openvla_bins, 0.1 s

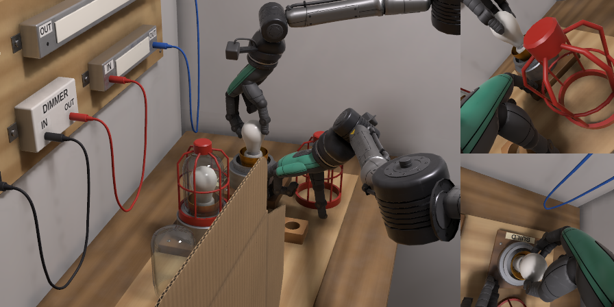R 45 -48 1427, 26 94 22, -69 2 72, 41, tips 14 19 124, 24 75 126, 6 75 125, -10 40 60, -21 40 54. L 124 93 1385, -6 87 48, 83 31 -46, 96, tips 15 12 123, 23 -106 124, 7 -107 125, -10 -41 67, -21 -39 60. Base. Camera 736, -1 -90 -45

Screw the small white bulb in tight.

128 128 128 128 167 147 70 128 128 128 128 128 128 128 128 128 128 128 128 128 128 128 128 128 128 128 128 128 255 128 128 128 128 128 128 128 128 128 128 128 128 128 128 128 128 128 128
